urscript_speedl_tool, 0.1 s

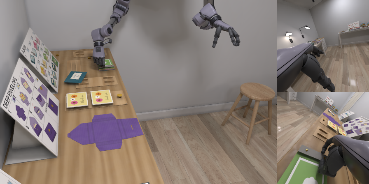R -218 729 1568, 5 100 -5, 11 -5 -99, 10, tips 15 28 108, 22 62 110, 5 45 64, -12 41 58, -27 39 52. L 465 452 1294, 0 87 -49, -72 34 60, 96, tips 15 12 123, 26 -105 124, 5 -106 125, -16 -106 122, -40 -102 103. Base. Camera 752, 1 50 86, 100 -3 0

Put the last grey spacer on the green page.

speedl(in_tool([-0.001, -0.001, 0.009, 0.00, 0.00, 0.00]), a=5) # right
rq_move(255) # right
set_thumb([0.000, 0.000, 0.000]) # right
set_index([0.000, 0.000, 0.000]) # right
set_middle([0.000, 0.000, 0.000]) # right
set_ring([0.000, 0.000, 0.000]) # right
set_little([0.000, 0.000, 0.000]) # right
speedl(in_tool([0.000, 0.000, 0.000, 0.00, 0.00, 0.00]), a=5) # left
rq_move(0) # left
set_thumb([0.000, 0.000, 0.000]) # left
set_index([0.000, 0.000, 0.000]) # left
set_middle([0.000, 0.000, 0.000]) # left
set_ring([0.000, 0.000, 0.000]) # left
set_little([0.000, 0.000, 0.000]) # left
set_base([0.000, 0.000, 0.00])
